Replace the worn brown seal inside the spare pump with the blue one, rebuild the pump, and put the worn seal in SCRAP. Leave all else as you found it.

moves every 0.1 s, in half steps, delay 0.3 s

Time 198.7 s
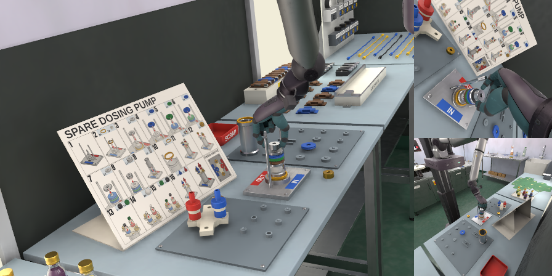C520 R528619554515596523415500552018t513523624i515568625m506543569r490540561l479539555e535492487

R498498492499508502500t504511498i501489497m500500497r500500497l500500498
R500498496499476502500m500500497r500500497l500500498
R504498497496438503500m500500497l500500498e475446614
R504498497492408507500m500500497r500501497l500501498
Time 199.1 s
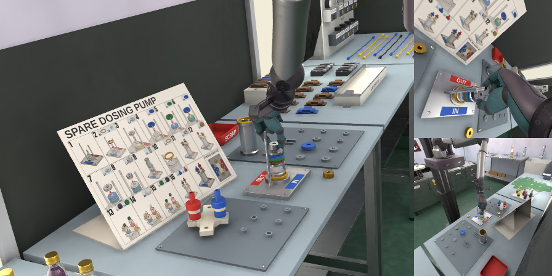C520 R529619554525595518441500581011t512528623i516564624m506543568r490540561l479539555e539498472

R505498496484392509500t503512497i502487496m500501498l500501498e481458685
R503498495475388512500
R503498495469388511500t500513497m500501499r500501499l500501499e506494669
R505496496464390508500e510508640
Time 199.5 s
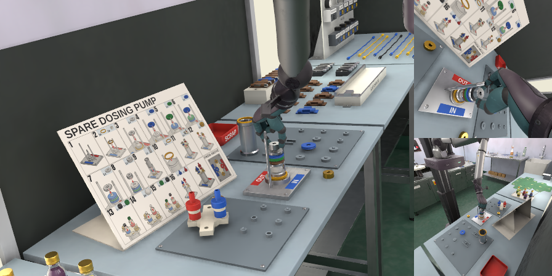C520 R529619554519595524422500563011t515528624i516563624m506543565r490540558l479540553e536492485

R505498496463386500500
R506498497464380494500t503514496i501490497r499501499l500501499e512536586
R510498499471396491500
R513498498480424491500
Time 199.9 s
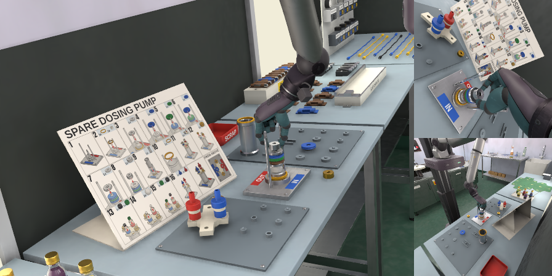C520 R528619554501599517400500506012t513526624i516562624m506545563r490542557l478541551e535490511

R511498497488456493500
Rt506513497i502488496r500501500
R508500498
hold
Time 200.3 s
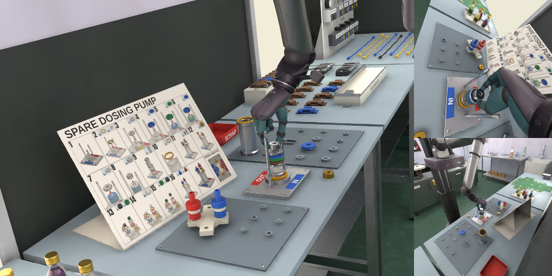C520 R528619553500600500415500447011t511528623i515563625m506545563r489542556l478542551e537496523

hold
hold
R506496497
R506492497
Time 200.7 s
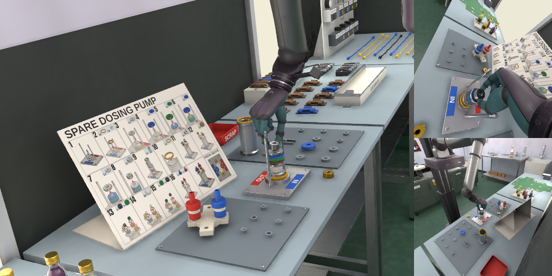C520 R528619553501600498418499442011t511528623i515564625m506545563r490543556l478542551e537496524

R506490497
R506494497
hold
hold
hold
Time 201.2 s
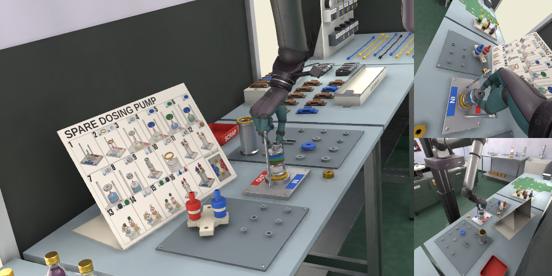C520 R528618553501600497418499442011t513528623i515564625m506545563r490543556l478542551e537495524

R504492502
R504482502
R504466502
R502450501t500512497
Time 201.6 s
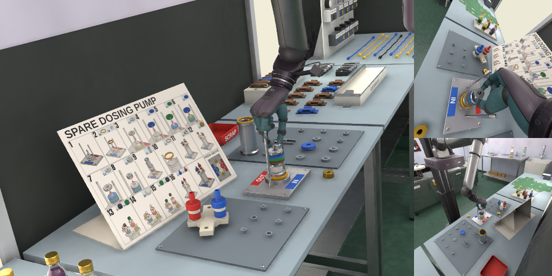C520 R528617553501600498418499443011t515528624i515563625m506545563r490543556l478542551e537495523

R500426500
R494412494500504500500
R472422469500518500500e504426447
R447446439500532500500e501438423
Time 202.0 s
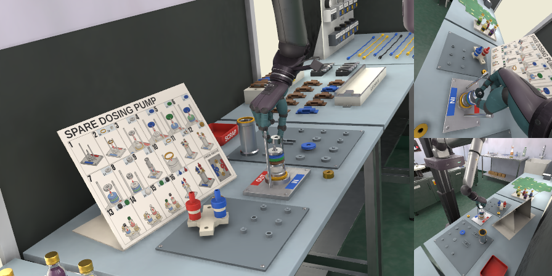C520 R529613553501600498418500443011t516528624i515563625m506545563r490543556l478542551e537491522

R424476413500546500500e500450409
R416498399500552500500e501466407
R418528400500550500500e497492414
R429558409500544500500t499512497e491524424
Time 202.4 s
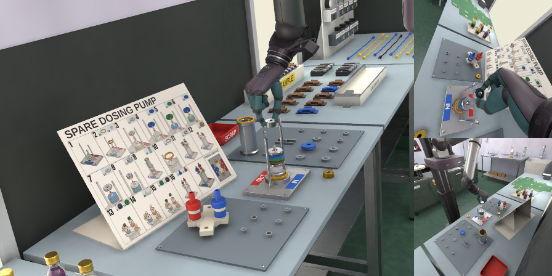C520 R523601547501600498412500452011t515528624i515563625m506545563r490543556l478542551e538478512

R446590427500532500500e484564446
R462614448e481594469
R479628463500510500500e482614488
R487630474e487616495
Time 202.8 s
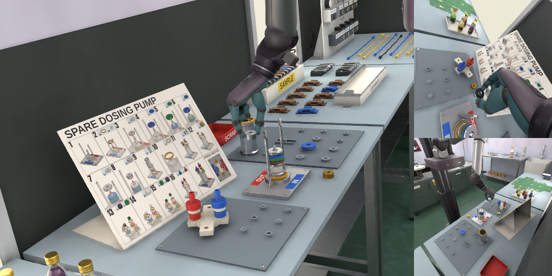C520 R511604533501600498403500474011t515528624i515563625m506545563r490543556l478542551e537477501

R493616480e491608500
R494596485e498592499
R498568492e500568504
R500548496
